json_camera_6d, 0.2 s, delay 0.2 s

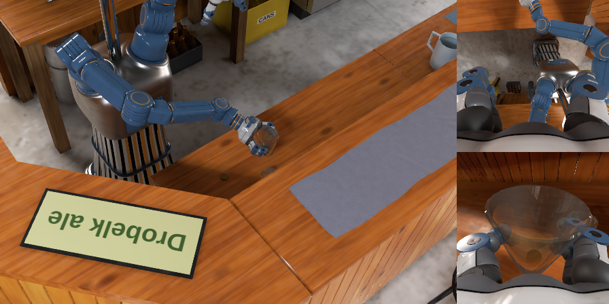R 145 -39 2092, 84 54 -1, -51 78 -37, 60, tips 0 -42 115, 15 41 117, -16 40 117. L -17 -454 1835, -4 60 80, -79 47 -39, 115, tips 0 72 116, 15 -71 117, -15 -71 117. Camera 1755, 4 -60 -80
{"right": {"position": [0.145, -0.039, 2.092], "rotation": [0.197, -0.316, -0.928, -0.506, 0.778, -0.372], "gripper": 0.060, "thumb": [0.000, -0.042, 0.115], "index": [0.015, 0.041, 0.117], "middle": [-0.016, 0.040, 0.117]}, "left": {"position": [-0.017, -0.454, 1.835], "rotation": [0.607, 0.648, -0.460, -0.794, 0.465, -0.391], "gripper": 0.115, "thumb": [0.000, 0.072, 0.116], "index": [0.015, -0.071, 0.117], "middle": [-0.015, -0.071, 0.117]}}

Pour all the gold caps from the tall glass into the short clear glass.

{"right": {"position": [0.151, -0.047, 2.078], "rotation": [0.177, -0.039, -0.983, -0.446, 0.888, -0.115], "gripper": 0.045, "thumb": [0.000, -0.025, 0.112], "index": [0.015, 0.026, 0.114], "middle": [-0.015, 0.026, 0.114]}, "left": {"position": [-0.017, -0.454, 1.835], "rotation": [0.607, 0.648, -0.460, -0.794, 0.466, -0.391], "gripper": 0.115, "thumb": [0.000, 0.072, 0.116], "index": [0.015, -0.071, 0.117], "middle": [-0.015, -0.071, 0.117]}}
